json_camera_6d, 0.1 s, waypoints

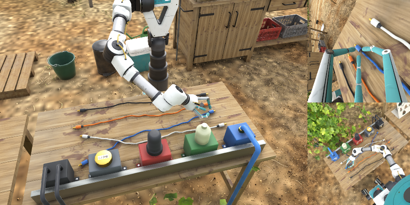R 299 43 1260, 70 28 66, -61 72 34, 26, tips 0 -19 200, 17 10 200, -17 10 200. Base. Camera 1705, -1 -72 -69
{"arm": {"position": [0.299, 0.043, 1.260], "rotation": [0.384, 0.638, -0.668, -0.608, 0.719, 0.337], "gripper": 0.026, "thumb": [0.000, -0.019, 0.200], "index": [0.017, 0.010, 0.200], "middle": [-0.017, 0.010, 0.200]}, "base": [0.000, 0.000, 0.000]}

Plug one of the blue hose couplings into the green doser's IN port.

{"arm": {"position": [0.307, 0.054, 1.277], "rotation": [0.384, 0.638, -0.668, -0.608, 0.719, 0.337], "gripper": 0.018, "thumb": [0.000, -0.017, 0.199], "index": [0.015, 0.008, 0.199], "middle": [-0.015, 0.008, 0.199]}, "base": [0.000, 0.000, 0.000]}
